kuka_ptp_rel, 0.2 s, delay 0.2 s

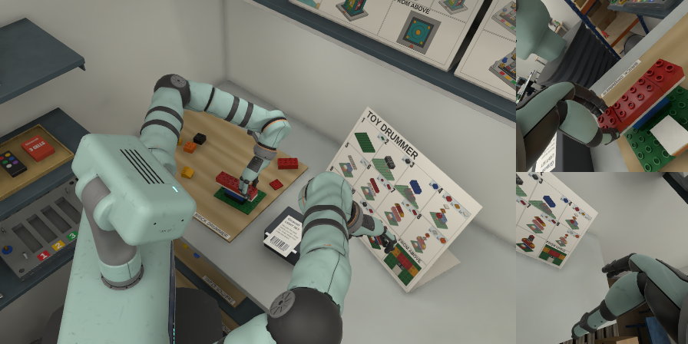R joints 135 27 -101 92 -108 78 -111, 461 86 326, 0 0 -100, 100 0 0, 81, tips 13 -10 103, 18 89 104, 3 90 105. L joints 17 98 -38 97 -87 104 17, 269 469 83, 0 0 -100, 64 77 0, 26, tips 13 -20 104, 19 -58 105, 4 -58 105. Torso joints 300. Base. Camera 194 -455 1140, 7 68 -73, 100 -9 1

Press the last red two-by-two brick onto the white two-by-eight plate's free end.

L: GRIP(11.3)
